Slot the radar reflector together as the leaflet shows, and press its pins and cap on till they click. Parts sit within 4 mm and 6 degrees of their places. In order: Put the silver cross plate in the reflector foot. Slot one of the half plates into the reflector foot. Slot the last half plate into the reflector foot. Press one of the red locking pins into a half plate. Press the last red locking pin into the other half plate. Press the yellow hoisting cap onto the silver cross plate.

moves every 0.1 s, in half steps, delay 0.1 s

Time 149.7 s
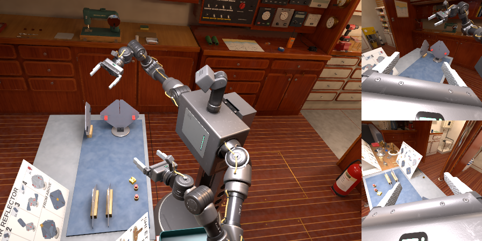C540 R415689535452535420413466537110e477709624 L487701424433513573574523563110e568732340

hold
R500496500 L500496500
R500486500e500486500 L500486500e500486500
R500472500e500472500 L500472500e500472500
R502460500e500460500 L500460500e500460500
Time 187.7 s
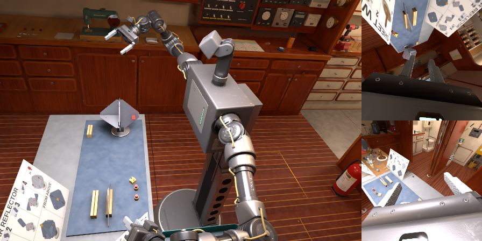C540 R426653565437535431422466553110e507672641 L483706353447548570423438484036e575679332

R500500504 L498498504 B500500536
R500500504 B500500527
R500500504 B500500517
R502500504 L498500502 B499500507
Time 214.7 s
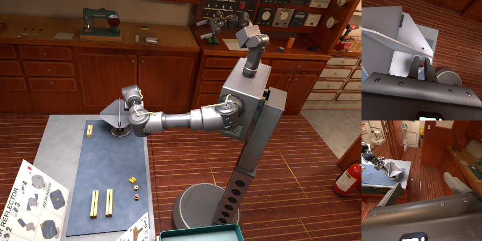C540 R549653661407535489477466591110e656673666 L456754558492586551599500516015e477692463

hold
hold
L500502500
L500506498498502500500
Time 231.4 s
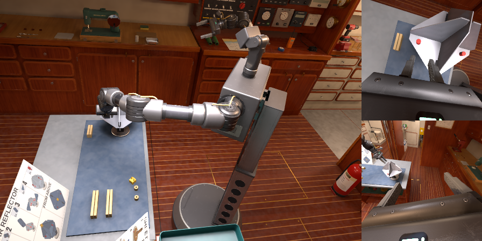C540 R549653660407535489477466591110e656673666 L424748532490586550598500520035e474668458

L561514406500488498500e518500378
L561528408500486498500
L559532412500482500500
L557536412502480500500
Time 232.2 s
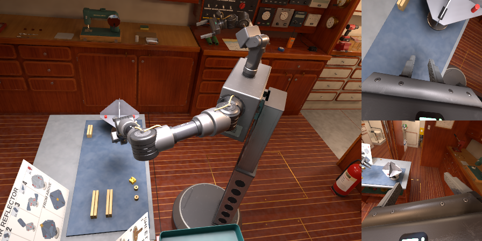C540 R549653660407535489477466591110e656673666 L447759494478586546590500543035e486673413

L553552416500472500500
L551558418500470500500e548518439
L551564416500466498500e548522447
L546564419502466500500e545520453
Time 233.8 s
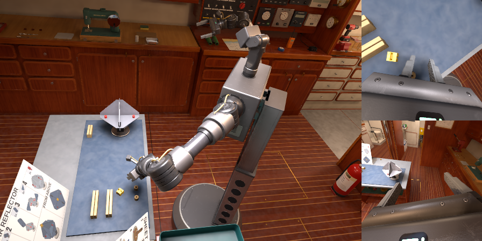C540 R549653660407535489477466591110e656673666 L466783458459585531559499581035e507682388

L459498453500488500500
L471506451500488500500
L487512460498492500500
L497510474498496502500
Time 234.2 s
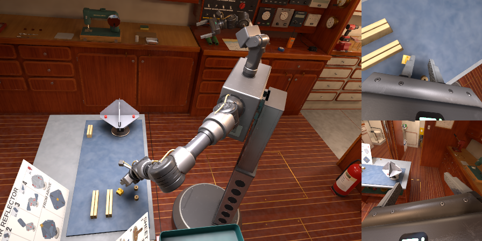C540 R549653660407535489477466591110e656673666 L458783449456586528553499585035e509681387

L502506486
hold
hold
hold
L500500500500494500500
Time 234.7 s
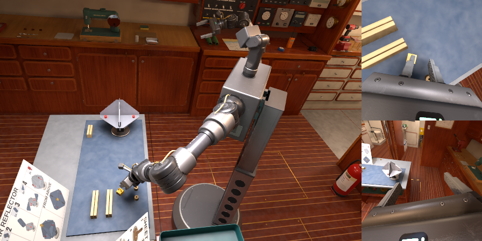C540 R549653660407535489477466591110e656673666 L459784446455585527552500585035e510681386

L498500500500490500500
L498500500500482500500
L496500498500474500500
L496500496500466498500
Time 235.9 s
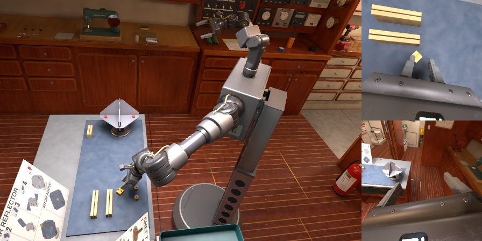C540 R549653660407535489477466591110e656673666 L457784444448586497494500600035e501684394

L496500494500460498500
L496500494498460498500
L496500496498460500500
L496502496498460500500
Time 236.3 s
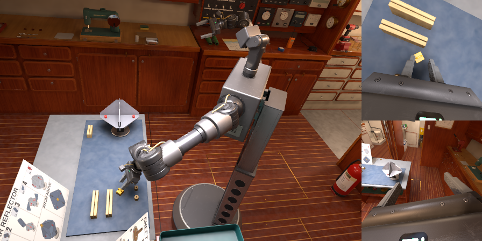C540 R549653660407535489477466591110e656672666 L456784442452586483466500594035e495686402

L496502494500460498500
L498500494500460498500
L498500494498460500500e472506549
L498500496498460500500e468494555
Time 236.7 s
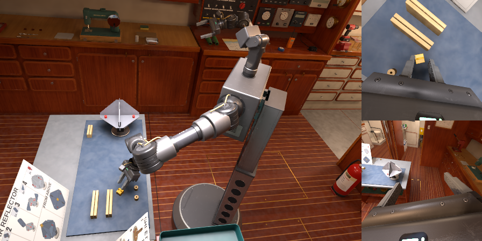C540 R549653660407535489477466591110e656672666 L455784441459586470441500581035e489689412

L496500496498462500500e468484555
L496500496500466500500e475482547
L498500496500470500500
L498500498500478498500e485488530
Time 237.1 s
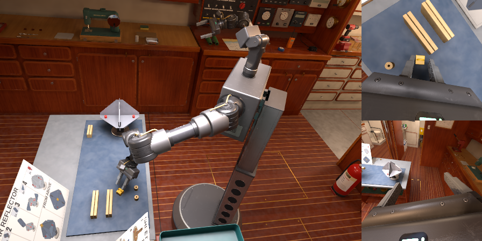C540 R549653660407535489477466591110e656673666 L455784441468586460422500562035e484687422

L500500498500486498500
hold
hold
L500500500
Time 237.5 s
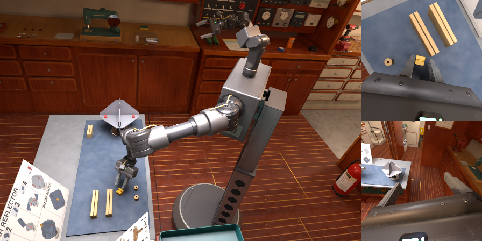C540 R549653660407535489477466591110e656673666 L454784440473586457415500553035e482685426

hold
hold
L500500500500504500500
L500500500500510500500
L498500498500520500500
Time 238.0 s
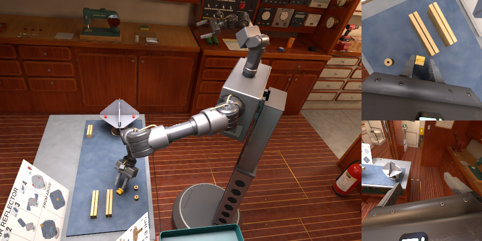C540 R549653660407535489477466591110e656673666 L454784440472586457416500555035e482685426

L498500496500528500500
L498500498500534500500
L498500498500538502500e513486466
L496500500500540502500
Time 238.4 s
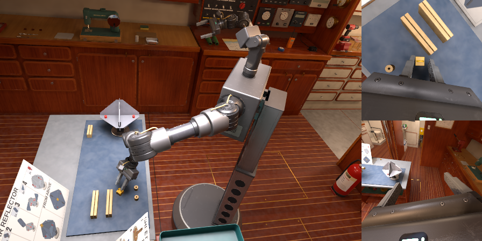C540 R549653660407535489477466591110e656673666 L454784440464586463429501571035e483684421

L498498500500540500500
L498500500500540500500
L498500500502540500500
L500500498502540500500
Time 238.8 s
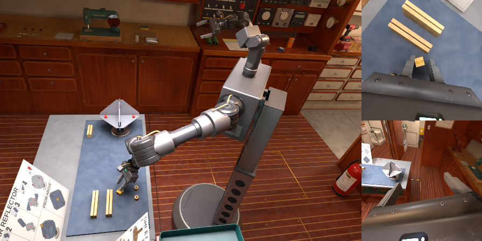C540 R549653660407535489477466591110e656673666 L453784440455586475452501588035e487682412

L500500500502540500500
L500500500500540500500e542500439
L500500500500540500500
L500498500500540500500
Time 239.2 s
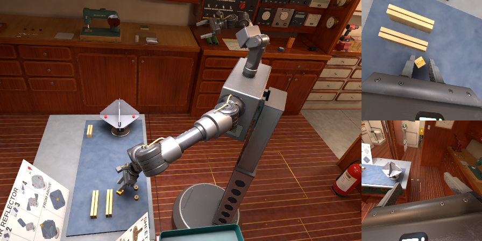C540 R549653660407535489477466591110e656673666 L453784440450586488479501598035e494681401

L500498500502542500500
L502500500502542500500
L502500500502540500500e537502463
L502500502502540500500
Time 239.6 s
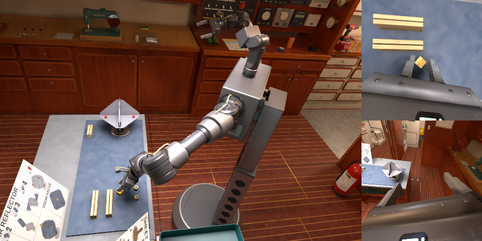C540 R549653660407535489477466591110e656673666 L453784440449586503508501600035e502680393

L502500500500540500500
L502500500500542502500
L502500500500540500500
L504500500502536500500
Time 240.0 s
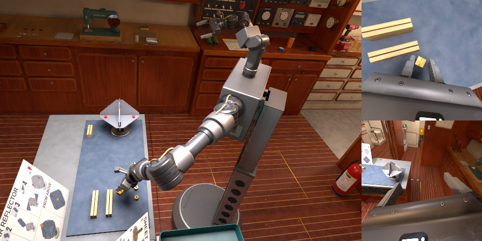C540 R549653660407535489477466591110e656673666 L454785440452586518536501593035e507679387

L502498500502532500500
L502500498500522500500
L500500500500512500500
L500500500500506500500
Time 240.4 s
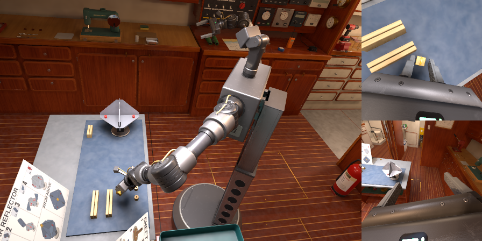C540 R549653660407535489477466591110e656673666 L454784440456586527553500585035e510679385

hold
hold
L500508502
L498518506500498500491
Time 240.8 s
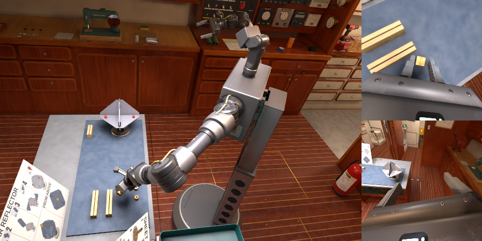C540 R549653660407535489477466591110e656673666 L454784440457586528555500584035e510679385

L496528508
L494532506502500500490
L494528504
L496516502500500500500
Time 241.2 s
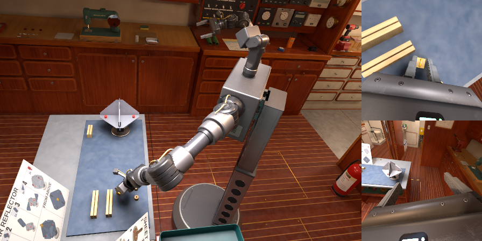C540 R549653660407535489477466591110e656673666 L453790441457585528554500584025e507681388

hold
L500502500
hold
L500500500500500500476
hold
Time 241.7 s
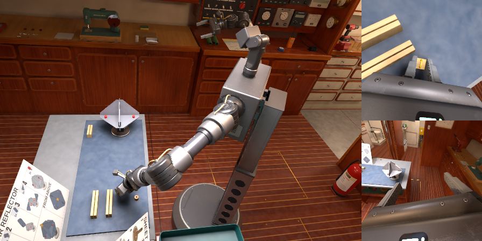C540 R549653660407535489477466591110e656673666 L453792442457586528554500584025e506683389

hold
hold
hold
hold
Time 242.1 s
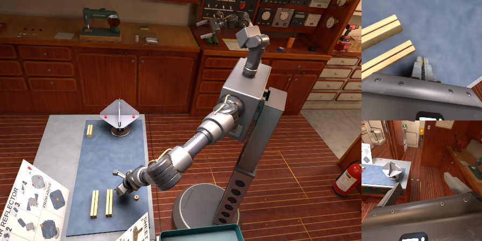C540 R549653660407535489477466591110e656673666 L453792442457586528554500584004e506683389

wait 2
L500496500
L500488500
L500476500
L500464504500498500500
L498452514500496500500
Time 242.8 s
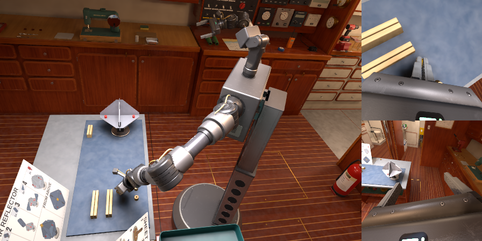C540 R549653660407535489477466591110e656673666 L453787442456586528554500584004e508681387

L495444526500492500500e500474496
L493438546500486498500
L490434562500482498500
L488432574500478500500
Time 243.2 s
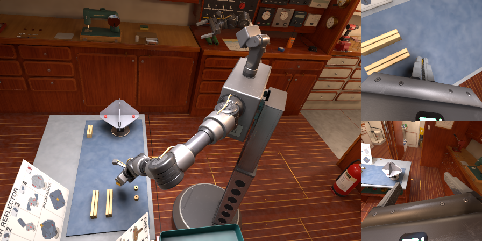C540 R549653660407535489477466591110e656672666 L452776448455586525547499588004e507677387

L486430580500476500500
L485430582498476500500
L483430584498476500500e427468582
L485430584498474500500e423460598
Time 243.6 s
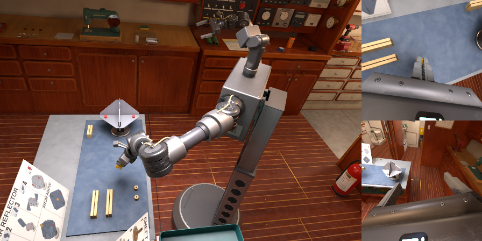C540 R549653660407535489477466591110e656673665 L449762464451586517533500595004e498673396

L485430584500474500500e429454606
L485432586500476500500
L483436586498480498500
L481440591498482498500
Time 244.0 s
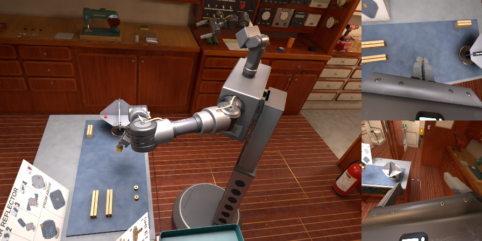C540 R549653660407535489477466591110e656673666 L446748481449585509516499599004e484665416

L481446593498484500500e464444627
L479450595500486500500e476438623
L479452595500488500500e488434622
L479452597500488500500e496444620
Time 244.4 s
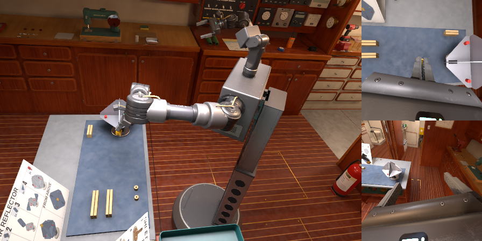C540 R549653660407535489477466591110e656672666 L442737500449586503505500600004e477654440

L479452597500488500500e504452618
L479452597500488500500e514450616
L477454597500488500500e521460613
L479460599500490500500e521482607
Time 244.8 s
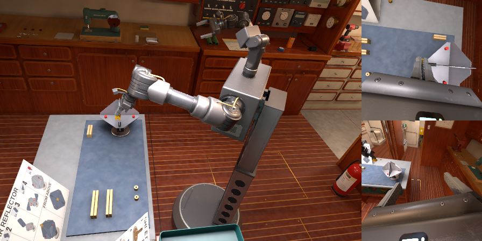C540 R549653660407535489477466591110e656673666 L437727521449586498497500600004e477643465

L483472600500490500500e525496609
L485486604500490502500
L489498604500490502500
L493506594500492502500
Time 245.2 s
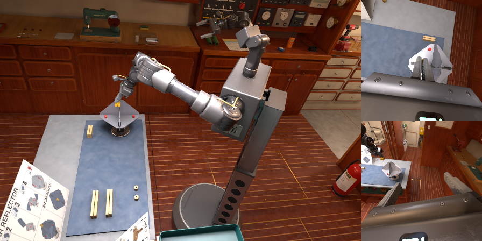C540 R549653660407535489477466591110e656672666 L434722542449586494489500599004e483641488

L493508582500494502500
L494506558500496500500
L497502534502498500500
L498502512
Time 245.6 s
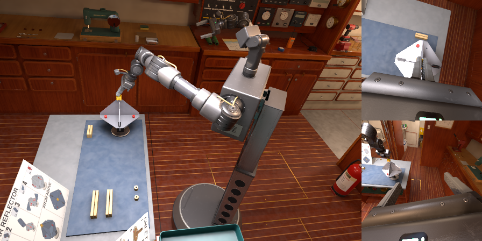C540 R549653661407535489477466591110e656672666 L433724557450586492485501599004e491647509

hold
L500500498
hold
hold
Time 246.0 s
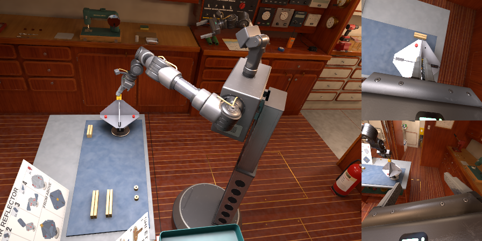C540 R549653660407535489477466591110e656673666 L433724558449586492485500599004e492648510

L500502500
L500504500498498502500
L500508498
L502510498
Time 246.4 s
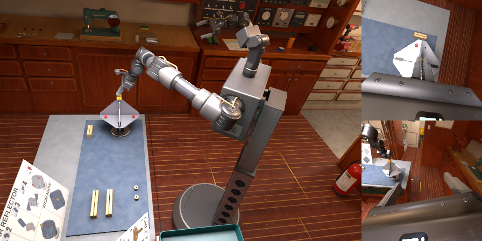C540 R549653660407535489477466591110e656673666 L433725558449585491484500599004e492649511

L500512498
L500512500
L500512500
L500510500
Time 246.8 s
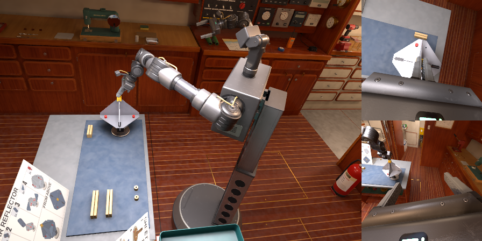C540 R549653660407535489477466591110e656673666 L433727558449585491484501599004e492650511

L500510500
L500512500
L500512500
L500510500
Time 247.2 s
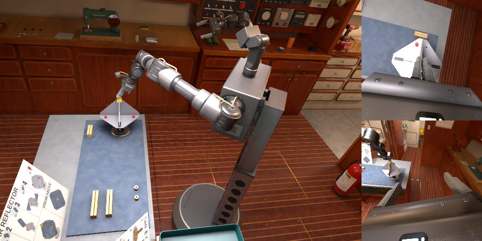C540 R549653660407535489477466591110e656673666 L433729558449585491484501599004e492652512

L500510500
L500510500
L500512500
hold
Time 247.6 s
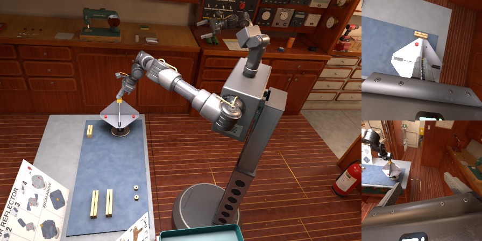C540 R549653660407535489477466591110e656673666 L433730558448585491484500599004e492653512

L500510500
L500504500
L500500500
L500498500
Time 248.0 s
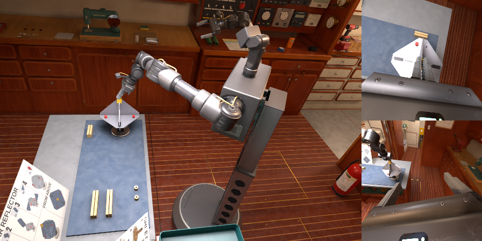C540 R549653660407535489477466591110e656673666 L433730558449585491484500599004e492653512

L500496500
hold
hold
L500496500500500500516
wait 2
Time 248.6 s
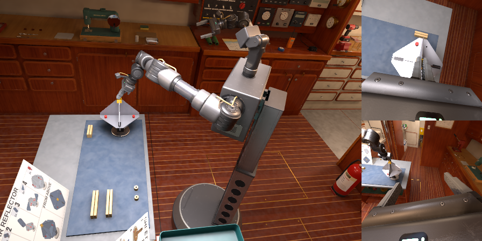C540 R549653660407535489477466591110e656672666 L433730558449585491484500599005e491652511

hold
L500496500
L502488500
L508474498
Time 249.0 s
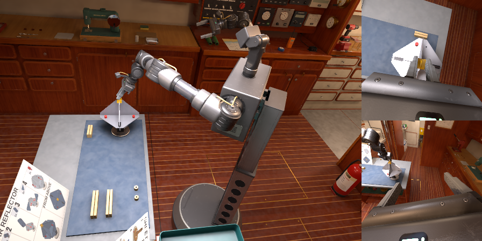C540 R549653660407535489477466591110e656673666 L433729558449585491484500599020e492652512

L514458496
L516450486500500500510
L519452471e491450466
L518462451500500500526e488440448
